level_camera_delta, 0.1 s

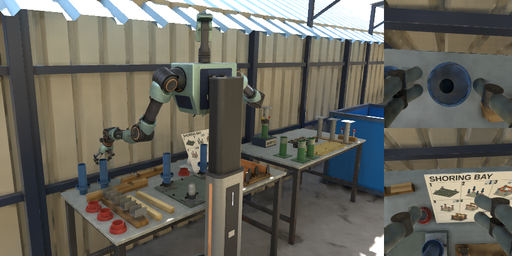R 50 408 2275, -35 86 38, 74 0 67, 62, tips 0 -40 145, 12 39 147, -12 39 147. L -561 648 1935, -35 85 39, 75 0 66, 59, tips 0 39 145, 12 -38 146, -12 -38 146. Base. Camera 827, 0 22 98, 100 -1 0

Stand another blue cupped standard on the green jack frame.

R500500500t500500501i500500500m500500500 L500516500500500500492t500495500i500505500m500505500 B500500500
